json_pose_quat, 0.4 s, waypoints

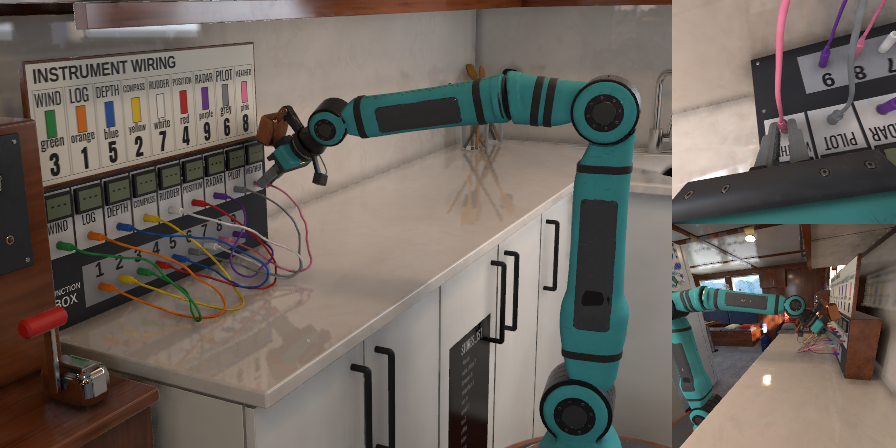R 778 39 158, 78 -5 -63, 7 100 0, 13. Camera -210 1647 541, 44 -86 -25, -89 -45 -2
{"arm": {"position": [0.778, 0.039, 0.158], "rotation": [0.431, 0.030, 0.902, -0.016], "gripper": 0.013}}

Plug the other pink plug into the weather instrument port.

{"arm": {"position": [0.791, 0.039, 0.158], "rotation": [0.436, 0.028, 0.899, -0.015], "gripper": 0.000}}
